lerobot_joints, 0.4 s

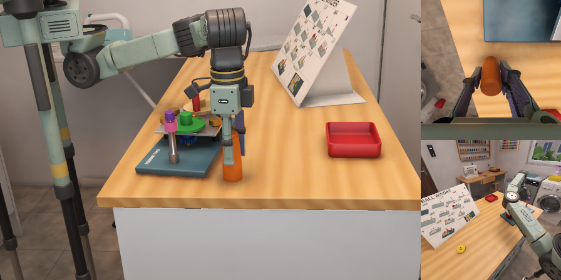R joints 33 105 85 63 78 101 111, 483 -571 60, 0 0 -100, 48 88 0, 36. Torso joints 592. Base. Camera 253 -1434 473, 20 90 -40, 97 -24 -6
{"j1.pos": 33.1, "j2.pos": 105.3, "j3.pos": 84.9, "j4.pos": 63.0, "j5.pos": 78.5, "j6.pos": 101.4, "j7.pos": 111.0, "grip.pos": 30, "t1.pos": 592.0, "forward.pos": 0.0, "left.pos": 0.0, "turn_left.pos": 0.0}

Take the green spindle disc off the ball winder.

{"j1.pos": 33.0, "j2.pos": 105.2, "j3.pos": 84.9, "j4.pos": 63.1, "j5.pos": 78.5, "j6.pos": 101.4, "j7.pos": 111.0, "grip.pos": 46, "t1.pos": 592.0, "forward.pos": 0.0, "left.pos": 0.0, "turn_left.pos": 0.0}
